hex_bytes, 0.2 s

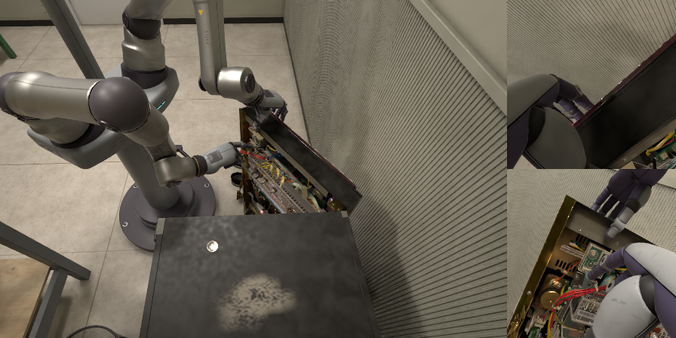R -52 730 562, 42 82 40, 79 -54 29, 87, tips 27 -35 124, 28 109 138, 6 27 83, -11 24 77. L 53 627 629, -7 99 12, -80 1 -60, 76, tips 17 -10 136, 27 -105 138, 6 -100 138, -16 -101 134. Camera 1420, 1 82 58, 100 -1 0

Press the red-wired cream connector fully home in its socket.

8138368218008008002B68008008007FA7F07FE8008008008008008007FF8008008008008006C9800800800800800800800800800800800800
